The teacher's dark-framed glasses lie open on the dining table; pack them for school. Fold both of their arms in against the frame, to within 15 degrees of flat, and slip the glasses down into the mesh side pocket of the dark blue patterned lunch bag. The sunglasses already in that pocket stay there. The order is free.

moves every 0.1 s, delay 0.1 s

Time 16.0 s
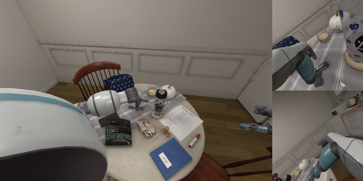C539 R616589315451538578583495555119t521486652i530630654m506630655e611621154 L503667403501600504484504401032t524478637i524407638m508445593e391614330

L501505504t500492498i500503503m500500497
L501506503t500499500i500502498m500501500e502499501
L501506502t500501502i501504497m500500499
L500506502t500495499i501508495m500500497
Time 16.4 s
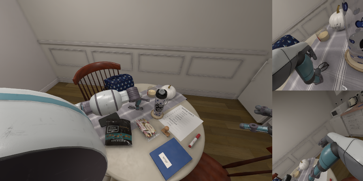C539 R616589316451538578583495555119t521486652i530630654m506630655e611621154 L504670405500600502485502401024t524472633i525410637m508446592e393615331

L500507501t500502500i500499499m500500501
L500506501i500498499
L500506501
L500507501
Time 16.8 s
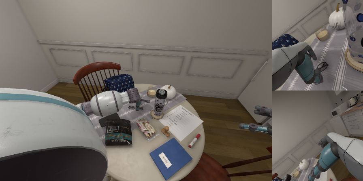C539 R616590316451538578583495555119t521486652i530630654m506630655e611621154 L504673406500600502485502401024t524473633i525411635m508446592e394616331

L500506500
L500504500
hold
hold
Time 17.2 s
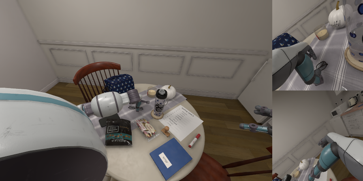C539 R616590316451538578583495555119t521486652i530630654m506630655e611621154 L504675406500600502485502401026t524474633i525410635m508446593e394617330

hold
L500501500
L500503499
L500505498
L500506498
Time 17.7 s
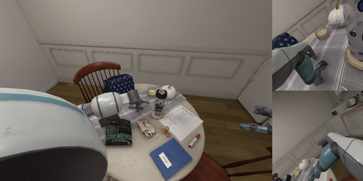C539 R616590316451538578583495555119t521486652i530630654m506630655e611621154 L504676406500600502485502401026t524474633i525410635m508446593e394617330

L500506499
L500506499
L500506500
L500506500
